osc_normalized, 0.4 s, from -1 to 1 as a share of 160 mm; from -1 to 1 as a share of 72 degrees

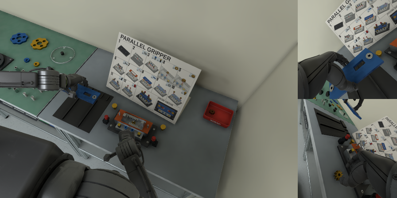R 342 -123 46, 0 -1 -100, 89 45 0, 19, tips 12 17 104, 13 62 105, 5 36 62, -9 34 55, -18 33 50. L 481 127 148, 0 0 -100, -99 15 0, 54, tips 13 -4 105, 20 -71 106, 5 -71 105, -9 -36 47, -18 -35 43. Base. Camera 70 -265 876, 53 11 -84, 28 -96 6

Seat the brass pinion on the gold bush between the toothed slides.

[-0.001, -0.002, -0.122, -0.002, 0.004, 0.007, 0.50, 0.000, 0.002, 0.000, -0.003, 0.005, 0.000, 0.000, 0.000, 0.000, 0.000, 0.000, 0.000, 0.000, 0.000, 0.000, 0.000, 0.000, 0.000, 0.000, 0.000, 0.000, 0.02, 0.000, 0.000, 0.000, 0.000, 0.000, 0.000, 0.000, 0.000, 0.000, 0.000, 0.000, 0.000, 0.000, 0.000, 0.000, 0.000, 0.000, 0.000]
